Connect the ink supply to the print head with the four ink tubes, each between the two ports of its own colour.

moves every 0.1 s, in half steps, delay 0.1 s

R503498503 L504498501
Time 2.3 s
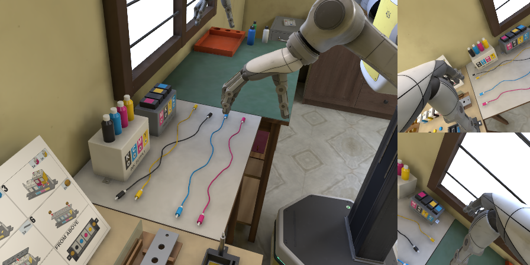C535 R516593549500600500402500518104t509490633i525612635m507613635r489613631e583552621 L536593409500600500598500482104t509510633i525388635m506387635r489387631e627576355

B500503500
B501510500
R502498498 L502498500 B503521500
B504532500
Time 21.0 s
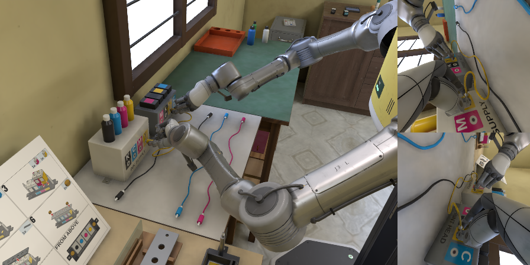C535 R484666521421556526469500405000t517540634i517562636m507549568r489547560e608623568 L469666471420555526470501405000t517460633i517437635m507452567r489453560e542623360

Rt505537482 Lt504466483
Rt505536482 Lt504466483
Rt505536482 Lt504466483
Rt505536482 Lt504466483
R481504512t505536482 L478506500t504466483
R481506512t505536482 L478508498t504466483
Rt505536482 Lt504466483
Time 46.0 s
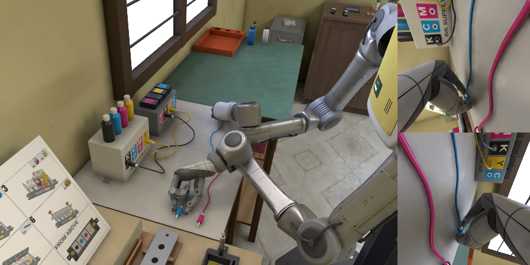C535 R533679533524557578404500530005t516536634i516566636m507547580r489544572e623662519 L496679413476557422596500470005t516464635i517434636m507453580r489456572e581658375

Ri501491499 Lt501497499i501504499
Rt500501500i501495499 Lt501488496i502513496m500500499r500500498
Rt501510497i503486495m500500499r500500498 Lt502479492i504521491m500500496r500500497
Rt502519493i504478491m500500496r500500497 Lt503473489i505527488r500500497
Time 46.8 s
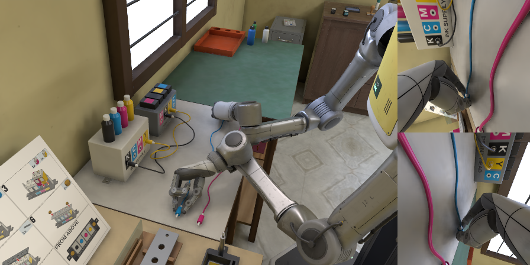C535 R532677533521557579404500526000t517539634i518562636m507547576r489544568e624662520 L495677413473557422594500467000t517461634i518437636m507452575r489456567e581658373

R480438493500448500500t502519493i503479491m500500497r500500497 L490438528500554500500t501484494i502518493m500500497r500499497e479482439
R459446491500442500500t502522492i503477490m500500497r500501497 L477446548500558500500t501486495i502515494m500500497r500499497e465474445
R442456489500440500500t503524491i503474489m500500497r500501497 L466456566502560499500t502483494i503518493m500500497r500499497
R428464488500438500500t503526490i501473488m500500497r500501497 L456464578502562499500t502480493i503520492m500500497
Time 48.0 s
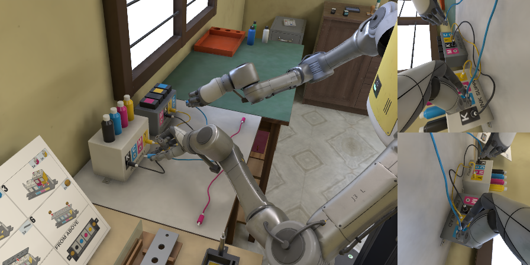C535 R497663528433557547443501418001t517538634i517562636m507548568r489547560e622634565 L473663449418557499500499400000t517461634i518438636m507451567r488453560e555635349

R480514515497460499500t504526490 L473514498503540497500t503474489
R484508513497476499500t504525490 L478506498501524497500t503474490
R485500511 L480500498t503474490
R491498504t504522491i504477490 Lt503477491i504524490
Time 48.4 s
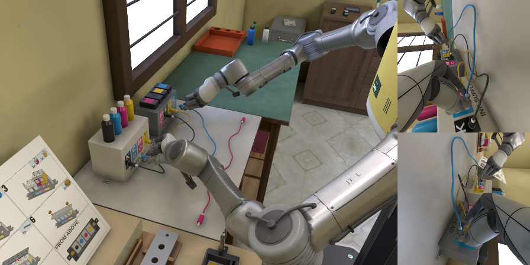C535 R492667530422557525470500405001t517538634i517561636m507548568r489547560e616617575 L468667451421557524471500404000t517461634i518437636m507451567r488453560e544619343

Rt503515495i503485494m500500499 L497496499t502484495i502517494
Rt502512496i501487495 Lt501487496i502514495
Lt501487496
Lt502487496
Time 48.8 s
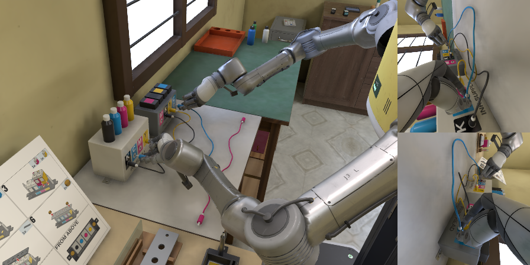C535 R491667530422558524470500405001t517538634i518562636m507548567r489547560e615616575 L467666452422557524470500404001t517462635i517437636m507451567r488453560e543617344

Lt502487496
R501496497500498500500
R499494498499496498500 L499498498501502497500
R496496500500496496500 L497498497501504497500
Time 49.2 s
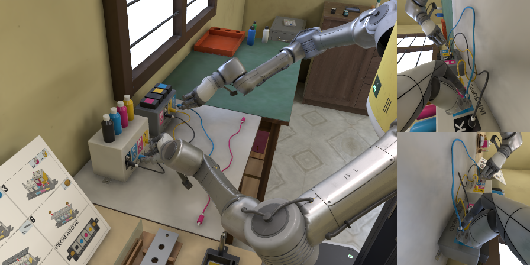C535 R491666530422558523471500404001t516538634i517562636m507548567r489547560e614616575 L467667452422558524470500404001t516462635i517437636m507451567r488453560e543617344

R494498502 L493498499
R494498500 L494498500
R492496501 L494498502
R494496500 L494496502
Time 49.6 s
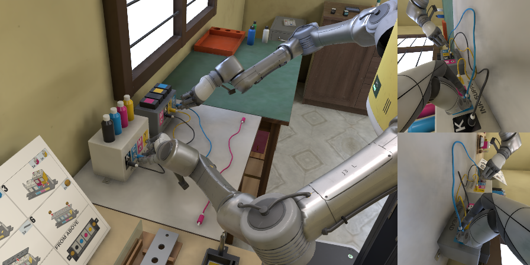C535 R489666530423559522473500404001t516538634i517562636m507548567r489547560e612612576 L465667452423558526469501405001t516462635i517437636m507451567r488453560e541615344

Rt503513496i502485495 L496498500
Rt503516495i503483494 Lt502484495i503516494
Rt504519494i504480493 Lt502481494i503519493
Rt504521492i504478491 Lt503479492i504521491
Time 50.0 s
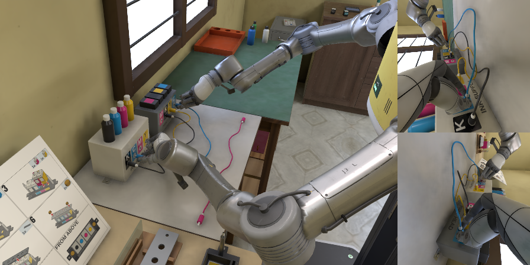C535 R489666531423559522473500404001t517538634i517562636m507548567r489547560e611612576 L464667452423558526469501405001t517462635i517437636m507451567r488453560e541614345

R498500501t505531486i505468484m500500501r500499500 Lt504469486i506531485m500500501
R496502502t506537481i506461478 L496498502t505461481i508538479
R494502502t506537481i508461478 L494498502t505462480i507539478
R494500502t506536481 L494498500t505462480
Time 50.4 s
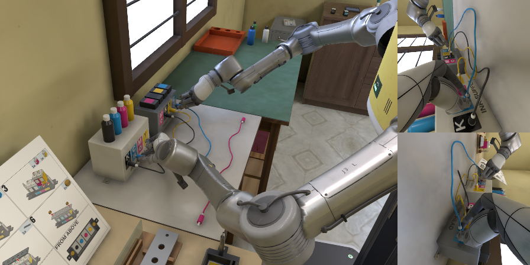C535 R488667531423559522473500404000t517540634i518562636m507548568r489546560e610612576 L464667452423558526469501405000t517461634i517438636m507451568r488453560e541614345

R493500503t506536482 L492498501t505462480
R491500504t506536482 L490500502t505463481m500500499
R489500505t506536482 L490500502t505463481
R488500507t506536482 L487500501t505463481
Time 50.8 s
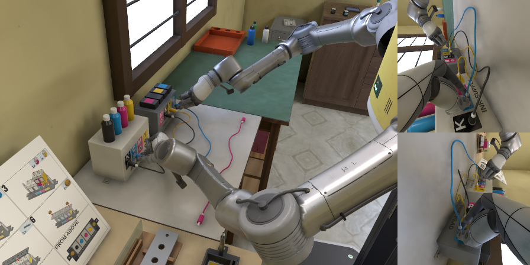C535 R488667531423559522473500404000t517540634i517562636m507548568r489546560e610611576 L464667452423559526469501405000t517460634i518437636m507451568r488453560e540613346

R486500508t506536482r500501500 L486500502t505463481
R483502507t506536482 L484500502t505463481
R483502507t506536482 L483500505t505463481i507539478
Rt504535482i508460477 Lt505463481
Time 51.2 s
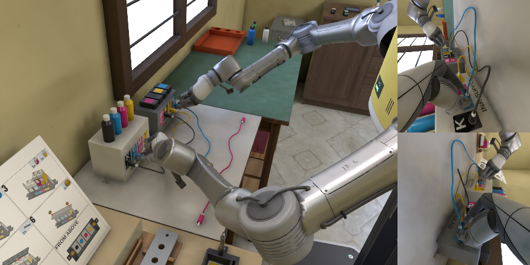C535 R487667531423559522473500404000t517540634i517562636m507548568r489547560e609611576 L463666452423559526469501405000t517460634i518437636m507451567r488453560e539613347

Rt504535482 Lt505462481
Rt504535482 Lt505462481
Rt505536482 Lt505462481
Rt505536482 Lt505462481
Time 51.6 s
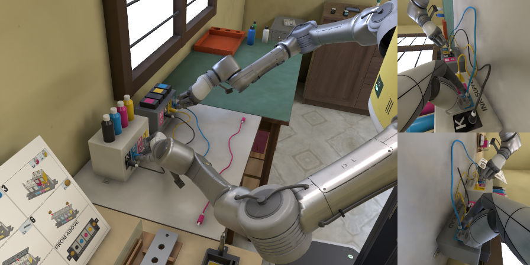C535 R487667531423559522473500404000t517540633i518562636m507548568r489547560e608611576 L462667453423559526469501405000t517460634i518437636m507451567r488453560e539612347

Rt503526489i505471486 L492500501t503472488i505529487
R496500502t501508497i501491497 L496500500t501492497i501509497
R500498500500500500500t500499500i500501500 L497500499t500501500i501500500
R501496497 L499498498i501500500
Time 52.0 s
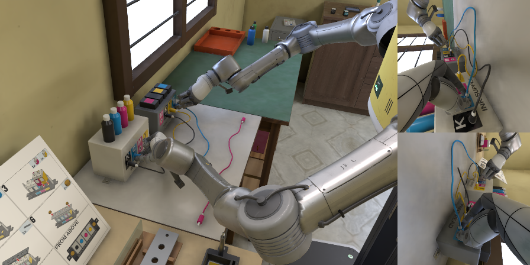C535 R487667531423559522473500404001t517539633i517563636m507548568r489547560e608611576 L462667452423559526469501405001t517461634i517436636m507451567r488453560e539613347

R507492495500502500500 L506494498500496500500i500500499
R520478490500512500500t500500499i500500499 L520478496500488500500t500500499i500500499
R533462485503524501500t500498499i500503499 L535462490500476500500t500503499i500498499
R551460481503542501500t499493500i499507499m500500502r500498504 L550460480501458502500t499507500i499494500m500500502r500502504
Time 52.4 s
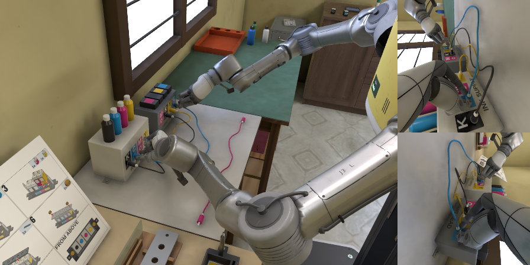C535 R488664530424560526467500405002t517538633i518564636m507548568r489547560e611612576 L464664452422559521474501403003t517462634i518435636m507451567r488453560e541615346

R566468482501558502500t499493501m500500505r500499505 L559468465501444502500t499507500m500502508r500501505
R585482487501566502500t499496501m500499504r500499506 L570482443501436502500m500501505r501501506e586604515
R601494489503568501500m499499507r500499506e555604423 L581494428499434503500m499501508r501501506
R612504489503564501500 L589506416499436503500t500500501
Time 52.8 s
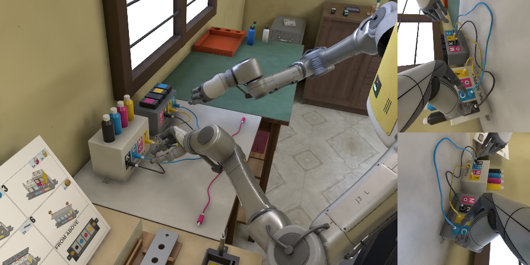C535 R504659529441560554433501426013t515531634i517571635m507548573r489545566e623632566 L477659442420559490514501401012t515469634i517429636m507453573r489455566e556634345

R617510489503562503500m500501504r500498504 L591512411498440501500m500500505r500502504
R618516488503560501500m500500502r500499502 L591518411498440501500r500501502
R615520490504562500500m500500502 L588520414496440502500i499501500m500500502
R605522492504564500500m500500502e528560404 L580522420496438502500
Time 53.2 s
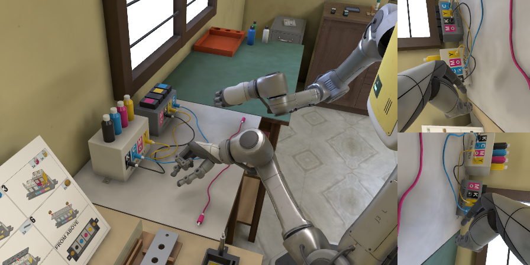C535 R530661528468559574408500461013t515531634i517571635m507547578r489543571e635649550 L496661422432559457554501416012t515469635i517429636m507453579r489457571e576650346

R588524492502566499500m500500502e510550403 L567524432496436502500e559542545
R562524492502566499500e484542403 L548526452498434501500e536534567
R537524496504564498500e471538391 L529524471498436501500
R514520497504554498500e467532393 L513520488497446499500
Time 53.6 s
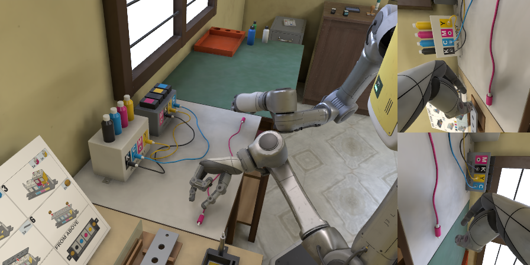C535 R547666527505558581400500506012t515531634i517571635m507547580r489544571e639660531 L509666408457559431585501448011t515469635i516429636m507453580r489457571e589659354

R503516497502540499500 L504516498496462500500
R500508496502522499500 L501508502498480501500
L503502501498492501500
L503498501
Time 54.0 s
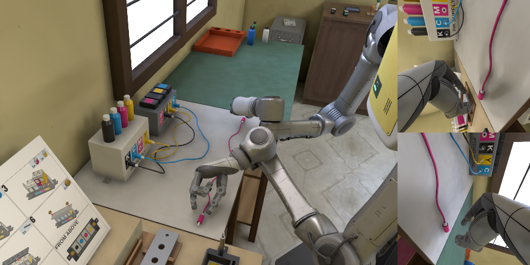C535 R549669527525557578405500530012t515531634i517571635m507547580r489544571e634665515 L510669406475558422595501469011t515469635i516429636m507453580r489457571e590661367

hold
R500504500 L501504502
R501522502e514504486 L501522502
R502540504 L503538501500502500500
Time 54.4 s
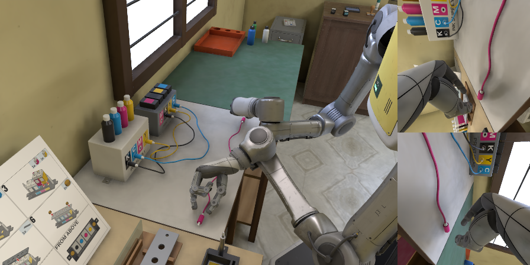C535 R549670527525557578405500530012t515531634i517571635m507547580r489544571e634665515 L510670407475557422595500470011t515469635i516429636m507453580r489457571e589661367

R503542501 L502540499
R502536499t500501500i499499500 L502534499t500497500i500504500
R502524499t501504500i500496500 L502522499502500499500t501494500i501507500
R502512499 L502510499t501494500i501507500
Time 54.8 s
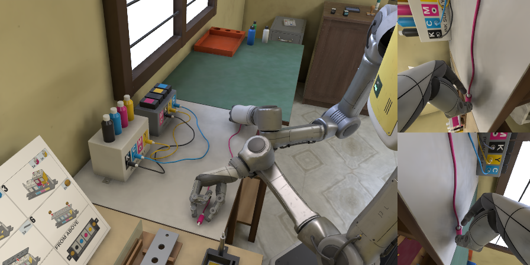C535 R549678527525557578405500530012t515531634i516571635m507547580r489544571e637665513 L510678407475557422595500469009t516467635i516432636m507453580r489457571e592662367

Rt500504500i500495500 L502502499t501494500i501507500
Rt501504500i501495500 L502502499t501494499i501508499
Ri501494500 Lt501493499i501506499
Rt501505500i501493500 Lt501491497i502510496m500500499
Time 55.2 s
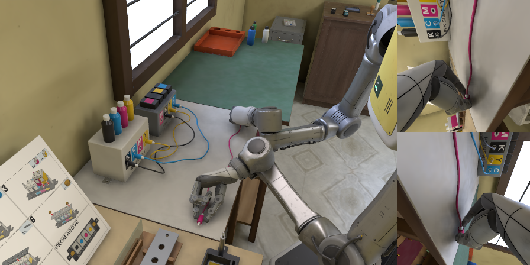C535 R549679527525557578405500530007t516535634i516568636m507547580r489544571e638665513 L510679407474557422595500469002t516463635i517436637m507453580r489457571e592662367

Rt501505500i501492499 Lt502482494i504519493m500500497r500500497
Rt501505500i501491499 Lt503473489i505527488m500500496
Ri501493499 Lt503473489i505528488r500500497
Rt501512496i502487495m500500499r500500499 Lt503474489m500500497r500500497
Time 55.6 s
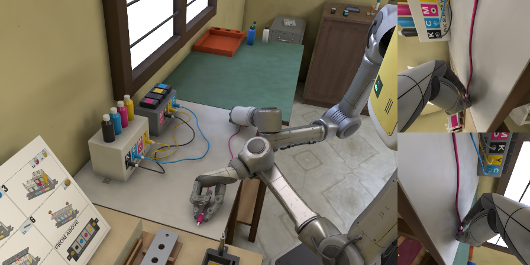C535 R549679527525557579405500530003t516537635i517564637m507547580r489544571e638665513 L510678407474557422595501469000t517461634i517437636m507453577r489456568e592662367

R503498501498498501500t502521492i504478491m500500496r500500497 L502498499499502498500t503474490m500500497r500500497
R502476499498488501500t503528488i505472487r500500497 L503476501500512500500t503474490m500500497r500500497
R498454494500476500500t503527489m500500497r500500497 L500454506500524500500t503474489m500500497r500499497
R481438484500460500500t502519493i503480492m500500497r500500497 L493440520500540500500t502481493i504520492m500500497r500499497e477484455
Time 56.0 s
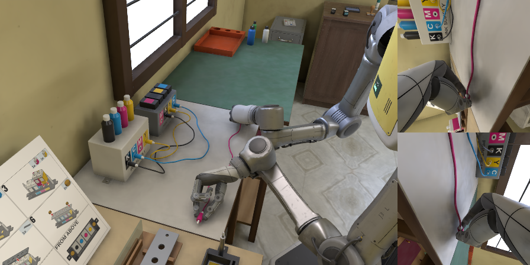C535 R548676527520557579403500525000t517539634i518562636m507547577r489544568e639665514 L510676407470557424593500463000t517462635i517438636m507453573r489456564e592662365

R459438474500448500500t502515494i502482493m500500497r500500497 L482440540500552500500t501488496i502513495m500500497r500499497
R432448461500446500500t501513496i501485495m500500497r500500497 L465448562500554500500t501485495i502516494m500500497
R412460454500448500500t502517495i503483494m500500497r500501497e444482542 L453460580500552500500t502482494i502519493m500499497r500499499
R402470449500452500500t502519493i503480492m500500497r500501497e431480537 L446470589502548499500t502479493i503521492r499498499
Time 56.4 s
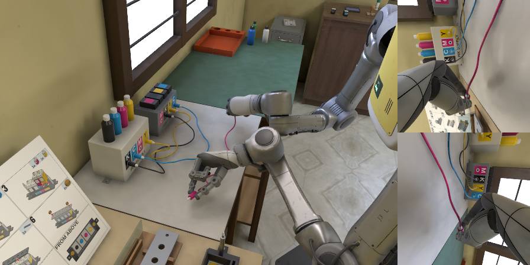C535 R537664521491557582401500489001t516538634i517562636m507547573r489544564e637663522 L504664418445557439575500433001t516462635i517438636m507453570r489455561e586658357

R400476450498454501500t503522492i504478491m500500497 L444474590502544499500t503477491i504523490m500499499
R400480450498456501500t503524490i505476489m500500497r500501498 L446480589502544499500t503474490i505525489
R400484450498454501500t503527489i505473488m500501497 L446484589503546501500t503473489i505526488
R399490453498450501500t503527489i505474488r500501499 L442492586503548501500t503473489
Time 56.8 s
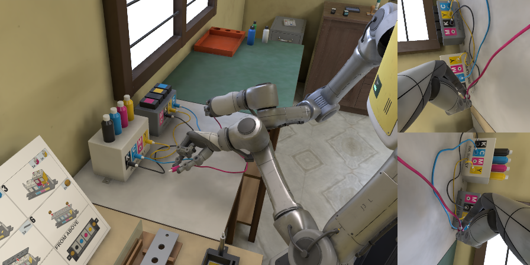C535 R514660510466557575409501458000t516538634i517562636m507548569r489545561e622659528 L491660438429557459549499413001t516462635i517439636m507452568r488453560e572652360

R401498458498446501500t503526489r500501499 L441498583502552499500t503473489
R414508468498442501500t503526489 L444508570502558499500t503473489
R429518479498440501500t503526489 L452516552502560499500t503473489
R448524493498440501500t503526489e474432589 L461524531502560499500t503473489
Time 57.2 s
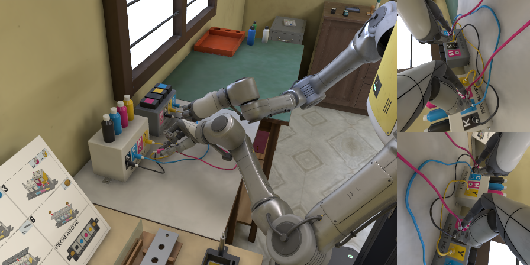C535 R493661501440557556432502426001t517538634i517562636m507549568r489546560e610651537 L479661456419557488514499401001t516462635i517439636m507451568r488453560e559643360

R462526503496442502500t503526489 L468526517502558499500t503473489
R473522509496450502500t503526490 L473522507502550499500t503473489
R479516513497462499500t503526490 L477514501502538499500t504473489
R482506514497478499500t503526489 L478504498502522499500t504473489
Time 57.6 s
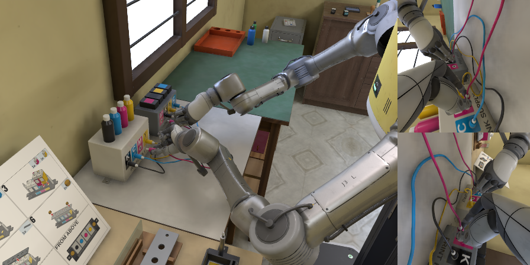C535 R485666500423557530464501407001t517538634i517562636m507549568r489546560e605637554 L472666461420557519476499403001t516462634i517439636m507451568r488453560e548628352

R484500509t504526489 L483500500t504473489
R493498503t503523492i504478491 L491498499t503477491i504523490
Rt502515495i502485494 L500496500501500497500t502485495i502515495m500500499
Rt502512496i500487495 Lt502487496i502513496
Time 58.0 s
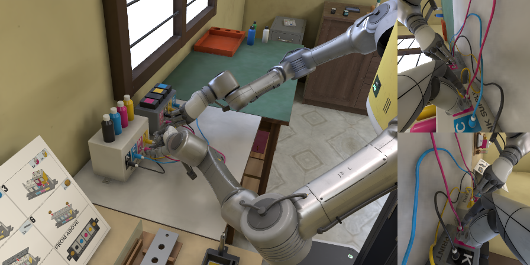C535 R482667501422557524470500404001t517538634i521562636m507549568r489546560e602631558 L469667461422557524470500405001t516462635i517438636m507451568r488453560e543621351

hold
Lt502487496
Lt502487496
R500498500500498500500 L500498500500502500500
R496496502 L499498498500506500500
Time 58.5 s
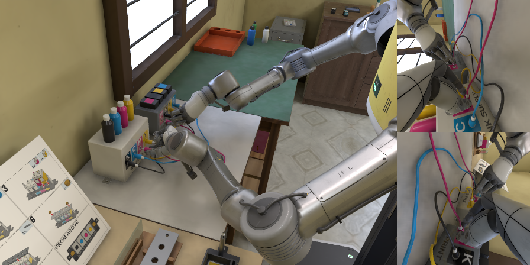C535 R482667501422557524470500404002t516538634i518562636m507548568r489546560e602631558 L469667461422558524470500405002t516462635i517438636m507451567r488453560e542621351

R494496502 L497498499
R494498500 L494498500499502498500
R494498500 L492498501
R492498501 L492496501
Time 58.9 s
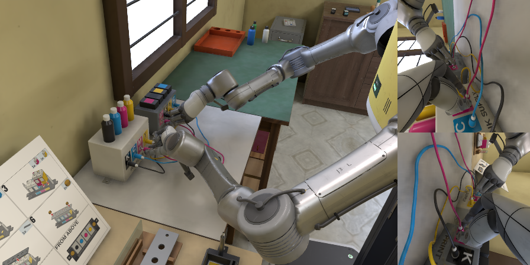C535 R480667502422558523471500404002t516538634i518562636m507548568r489546560e600629559 L468667461423558526468500405002t516462635i517438636m507451567r488453560e541618351

L496496502
R496498502t503515496i502485495 Lt502485495i503516494
Rt503517495i502482494 Lt502482494i503518493
Rt504520493i503480492 Lt503480493i504521492
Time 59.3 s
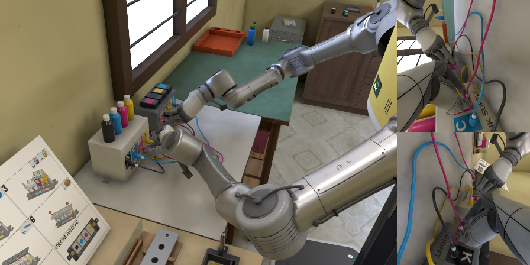C535 R480666502422558523471500404001t516538634i518562636m507548568r489546560e599629559 L468666462423559526468500405001t516462635i517438636m507451567r488453560e540616352

Rt504523491i504477490 L498500501t503477491i504523490
Rt505531487i506469485 L498500501t504468486i504531484m500500501
R497500503t506538481i505462478 L498500501t506462481i505538478
R495502504t507538481i504462478 L496500500t506461480
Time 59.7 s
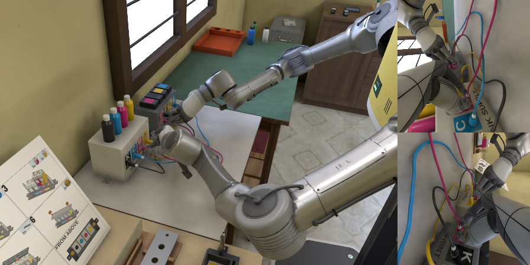C535 R479666502422558523471500404000t517539634i522562636m507548568r489546560e599629559 L467666462423559526468500405000t517462634i518438636m507452567r488453560e539616352

R493502505t507538480 L492500501t506461480
R491500506t507538481 L492502501t506462481
R490500506 L490502502t506462481
R489500509 L490500502t506462481
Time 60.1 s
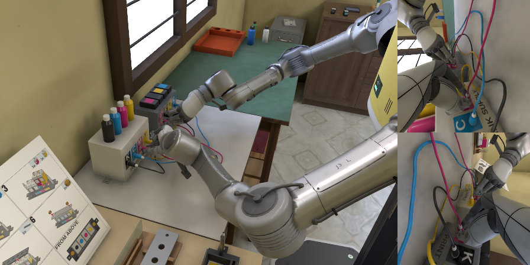C535 R479667502422558523472500404000t517539634i517562636m507548568r489546560e599629559 L467667462424559526468500405000t517461634i518438636m507451568r488453560e539616352

R487500510 L487500501t506462481
R485500511 L484500502t506462481
R483500511 L482500503t506462481
R479502513 L480502504t506462481
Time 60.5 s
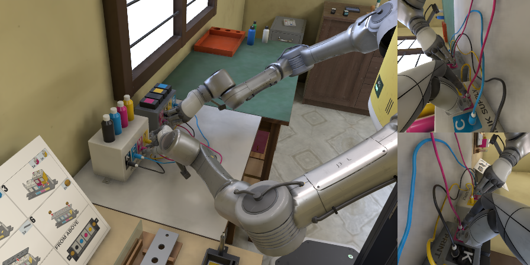C535 R478667502422558523472499404000t517539634i517562636m507548568r489546560e598628559 L466667462424559527467500405000t517461634i518438636m507451568r488453560e538615353

R477502514t505537481 L478502505t506462481
R477502514t505537481 L478502505t505462481i508539478
R479502513t505537481 Lt505462481
Rt505537481 Lt505462481
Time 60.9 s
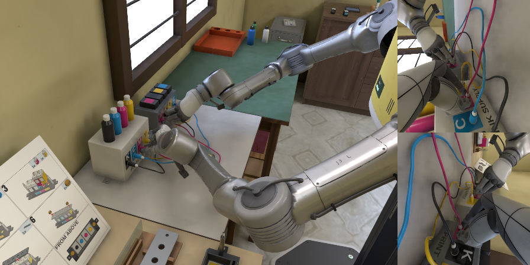C535 R477667503422558523472499404000t517539634i517562636m507548568r489546560e597627558 L465666462424559527467500405000t517461634i518438636m507451568r488453560e538614354

Rt505537481i508461478 Lt505462481
Rt505537481 Lt505462481
R489502509t502522492i504477491 L488502503t502478491i504523490
R495500504t500502499i500498499 L494502500t500498499i500502499
R498500501500500500500t500499500i499500500 L500500500t500501500i500499500
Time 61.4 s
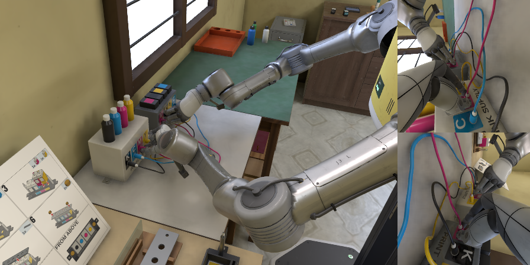C535 R477666503422558523472499404000t517539634i517563636m507548568r489546560e597627558 L465666462424559527467500405001t517462634i518438636m507451568r488453560e538614354

R500498500i500500499 L502498499
R510486498t500499500i500500499 L508492499i500500499
R524466495 L516480496t500500499
R538450504t499496500i499503500 L527466491t500502500i500497500
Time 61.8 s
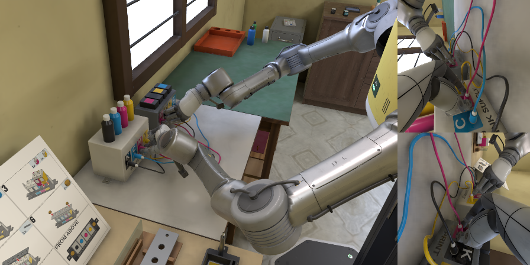C535 R477665503422558523472499404003t516537634i517565636m507548568r489546560e598627559 L465666462424559526468500405004t516464634i517436636m507451568r488453560e538615353

R547444530t499493500i499507500m500499505r500498505 L540452488t499506500i499493500m500502503r500502504
R548452558i499506500 L548444485t499508500i499491500m500501504r501503507
R542474582502502499500i500503500m500499508r500499507 L550442486t498509500i499491500m500501508r501503507
R534500594t500499500m500500505r500499506 L554444484t498510500i499490500r500501506
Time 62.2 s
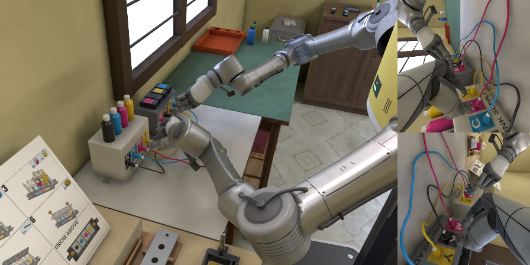C535 R487655511422558523472500404012t515531634i516571636m507547572r489544565e605621568 L473656460423559526468500405014t515470634i517428636m507453572r489456566e540613346

R523522592i500499500m500501504r500499505 L562440481t499510500i500490500m500499504r500500504
R513534575501500502500m500500502 L563440479m500500502
R504542546m500500502 L557448481m500500503
R498540520t500503500i500497500m499500503r500500501 L543460484r500500501
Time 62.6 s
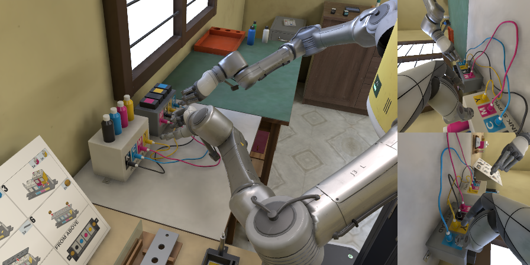C535 R491660529422557524471500404013t515530634i516571636m507547577r489543570e614614576 L486644456423559526468500405030t513481634i516417636m507453578r489456571e542610338

R494532507t500507499i501491498m499500502 L530472490
R496522502t500500501i500498500m500500502 L519482492
Rt500501500i500498500 L509492496
Rt500499500i500503500
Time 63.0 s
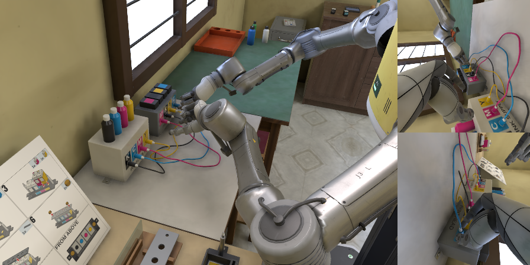C535 R490667531422557524471500404007t516533634i517566635m507547580r489543571e614616575 L491639454423559526468500405031t513482634i516417636m507453580r489456571e543607334

Ri500502500
hold
R501498497i499500500
Rt500505499i500495499m500500498r500500499
R500498496500502500500t500502500i500498500m500500499r499500500
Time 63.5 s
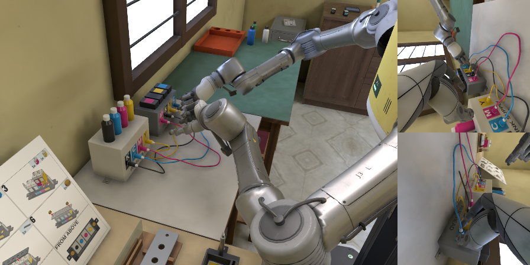C535 R490667530422557524471500404008t516533634i517567635m507547581r489543571e614617575 L491639454423559526468500405031t513482634i516417636m507453580r489456571e543607334

Rt500503501i500497501r500500501
Rt500502501i500498501m500500501r500500501
Rt501504500i501495500
Rt501505500i501494500
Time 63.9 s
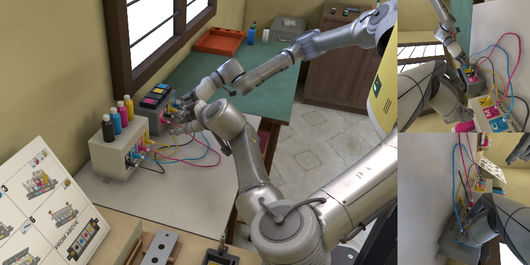C535 R490667530422557525470500405002t516537635i517563636m507547580r489543572e614617574 L491639454423559526468500405031t513482634i516417636m507453580r489456571e543607334

Rt501505500i500497500
Rt500503499i500496498r500500499
Rt500507497i501492496m500500497r500500497
Rt500506497r500500497
